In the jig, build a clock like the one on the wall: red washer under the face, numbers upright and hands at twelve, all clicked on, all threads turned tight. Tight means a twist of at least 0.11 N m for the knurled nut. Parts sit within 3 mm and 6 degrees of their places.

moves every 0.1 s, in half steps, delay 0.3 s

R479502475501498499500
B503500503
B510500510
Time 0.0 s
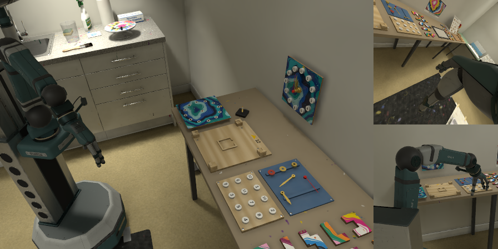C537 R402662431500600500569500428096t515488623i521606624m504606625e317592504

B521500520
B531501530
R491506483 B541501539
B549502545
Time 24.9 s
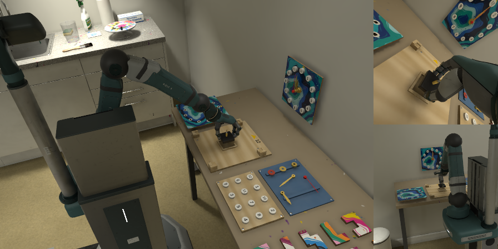C537 R527701491501600496597500526051t515513624i521579626m504580625e425595465

hold
hold
hold
hold
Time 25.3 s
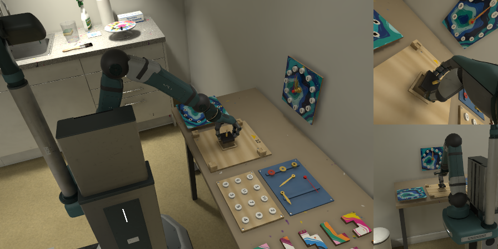C537 R527702491501600496597500526051t515513624i521579626m504580625e425595465

hold
hold
hold
R497500494
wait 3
R498512496
R498522496
R498526496
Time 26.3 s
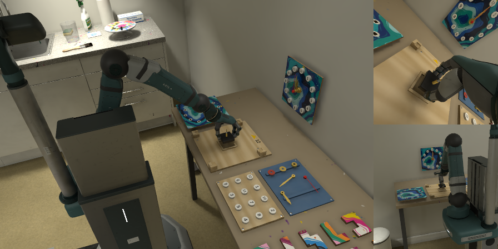C537 R527702491501600496597500526051t515513624i521579626m505580624e425595465

R498522496
R496512496
hold
hold
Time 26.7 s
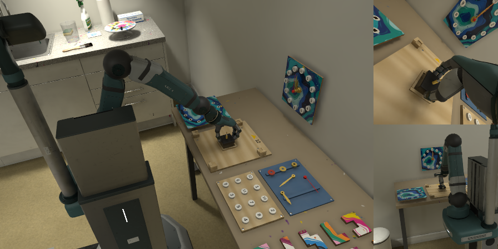C537 R527705491501600496597500526051t515513624i521579626m505580624e427596466

hold
hold
R498500496
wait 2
R500500497501500496500
R499500499503500494500
R497502497501500493500
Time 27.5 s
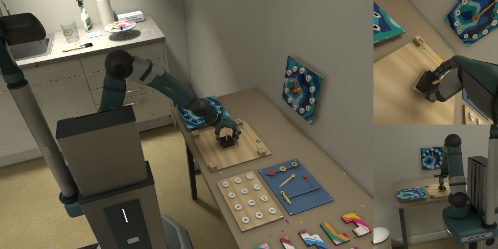C537 R527707491501600496597500526051t515513624i521579626m505580624e428596466

R497502497501500493500
R498502496503500494500t502516498m500495499
R500504497501500496500
R498506496
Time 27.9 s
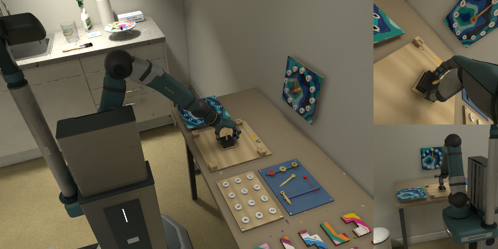C537 R527707491504600497597497526051t515513624i521579626m505580624e428596466

R496506493
hold
R496502493
R496502493500500503500
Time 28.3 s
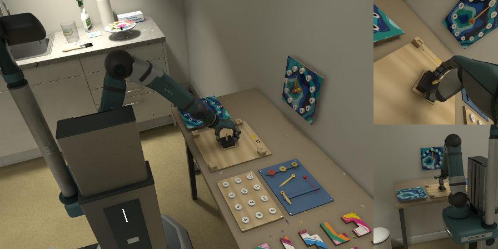C537 R527708491507600498596493526051t516513624i521579626m505580624e428596466

R498504493499500504500
R500504494500500506500
R500504494500500506500
R500504494499500504500
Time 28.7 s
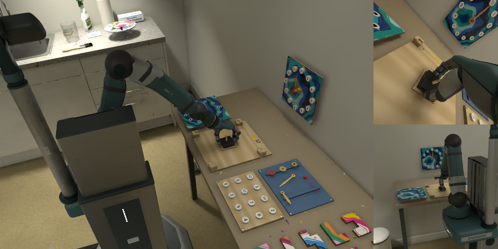C537 R527708491507600498596494526051t516514624i521579626m505580624e428596466

R498506496499500504500
R500504497
R500504497500500503500
hold
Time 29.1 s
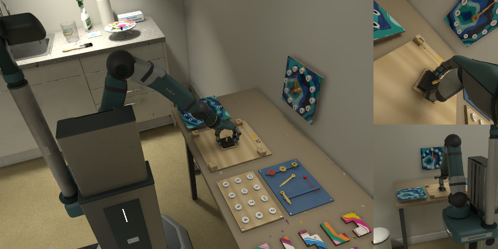C537 R527709491503600497597498526051t516513624i521579626m505580624e429597466

hold
hold
Rt500508499i500494499m500498499
Rt500499500i500499500m500499500
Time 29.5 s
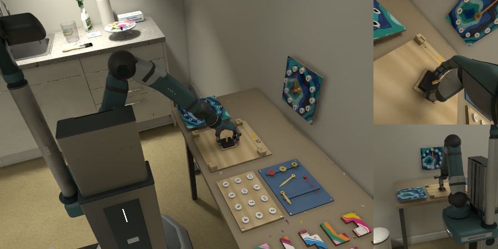C537 R527710491501600497597500526051t516513624i521579626m505580624e430597466

Rt500498500i500502500m500502500
Rt500496500i500504500m500504500
Rt500493500i500510500m500509501
Rt500492500m500510501
Rt500495500i500505500m500507501
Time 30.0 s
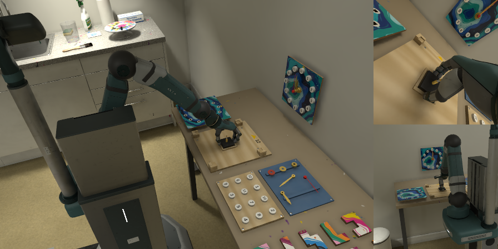C537 R527710491501600497597500526055t516511624i521580626m505581624e431597466

Rt500499500m500501500
R498500496
Rm499498500
hold
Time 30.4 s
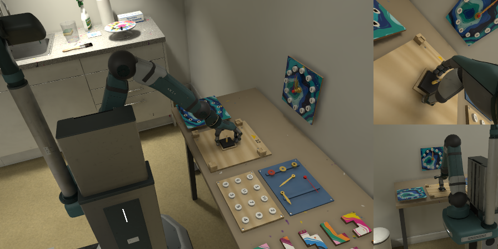C537 R527710491501600497597500526069t516505624i521589626m504589625e431597466

hold
R498480496
R498460496
R498442496
R497438497
R497446497
R498460496
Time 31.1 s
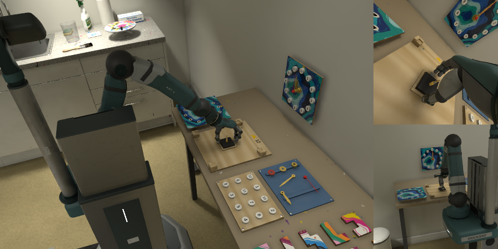C537 R527706491501600497597500526069t516505624i521589626m504589625e428596466

R498480496
R498494496
hold
hold
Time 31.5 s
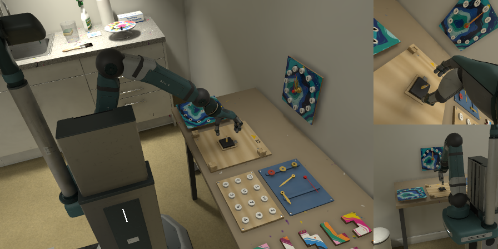C537 R527694491501600497597500526069t516505624i521589626m504589625e421594464

hold
Rt499499500i499502500m500494499
Rt500493500i498508500m501478491
Rt500487500i496514499m502459469
Rt500485499i495514498m502464458
Rt500489498i496509498m502478460
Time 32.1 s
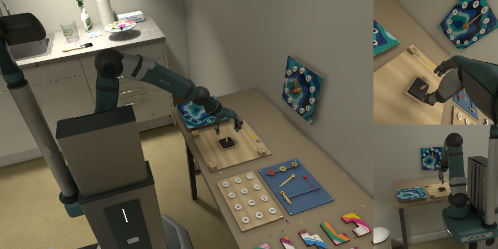C537 R527694491501600497597500526068t515505624i521589626m504588625e421594464

hold
hold
Rm500499497
hold
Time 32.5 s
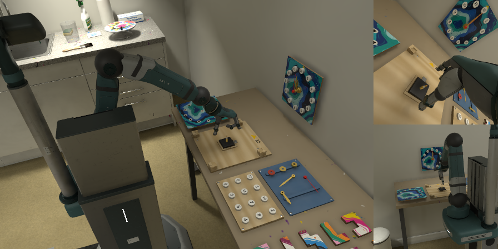C537 R527694491501600497597500526070t515490624i516604624m506546584e421594464

Rm500500499
hold
R507502490500502500500t500515502i500486502
R527508476501506501500t500517500i500483499
R552516461503512500500t500515498i500485497
R573524448503516500500t500510492i500488487
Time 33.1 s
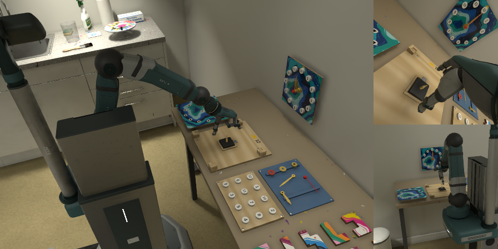C537 R527694491501600497597500526072t515488623i515605624m506544574e421594464

R584526436503518500500t500511485i501488484
R587528433504518498500t500510485i501489487
R580524438504516498500t501510490i501497495
R562518448503512500500t499503499i500499499m500500499
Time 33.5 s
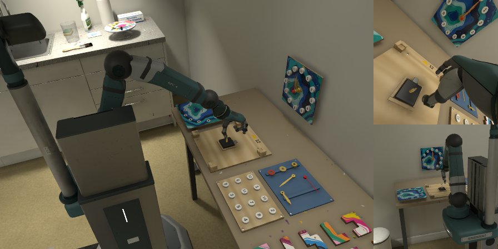C537 R538697485500600498598500518044t516506622i515586621m506544574e430597464

R540512460501508499500t500501498i500498499m501500500
R516506474t500502498m500499500
Rm500500501
R495500490501500499500t500503499i500499500
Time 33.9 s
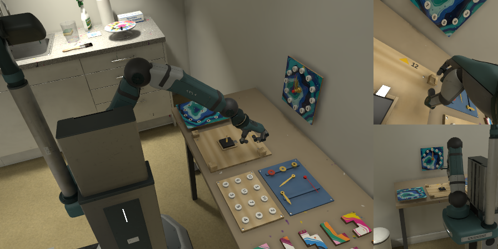C537 R555702475499600500600501506028t516517608i516576609m506544574e445604463

R497500492i500497499m500500499
Rt500499500i500499500m500500499
Rt500501500i500498500 B497500500
Rt501500500i500501501 B487500500
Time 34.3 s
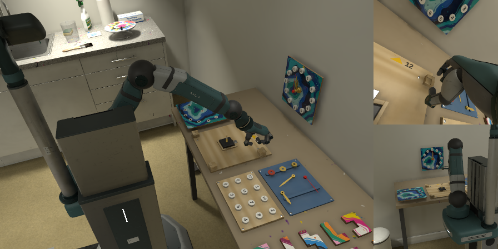C537 R557702473500600500600500504024t516519606i516574607m506543575e446605462

B471500500
Ri500501500m500500501 B457500499
B450500499
B450500499
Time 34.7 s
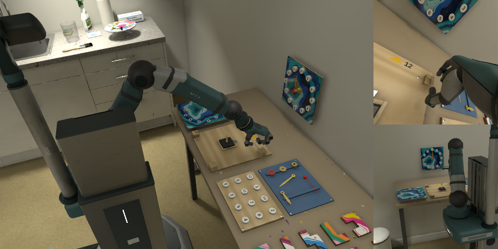C537 R558702471500600500600500504023t516520606i517572607m506543574e447605460

B456500500
B469500500
B486500500
hold
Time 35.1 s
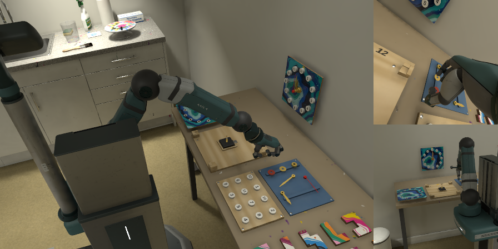C537 R564702451500600500600500504023t517520606i517573607m506543575e453605441

hold
hold
hold
hold
